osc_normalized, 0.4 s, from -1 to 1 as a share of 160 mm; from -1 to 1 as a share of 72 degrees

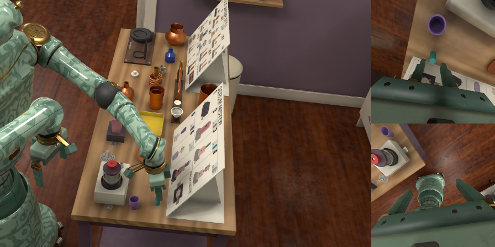R 401 -129 1000, 0 0 -100, 0 -100 0, 110. L 658 73 821, 14 8 -99, -51 86 0, 37. Base. Camera 1005 -924 2066, -21 72 -66, 92 37 11

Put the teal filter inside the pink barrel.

[0.000, 0.000, 0.000, 0.000, 0.000, 0.000, -1.00, 0.006, -0.002, -0.102, -0.003, -0.002, -0.003, 0.32, 0.000, 0.000, 0.000]
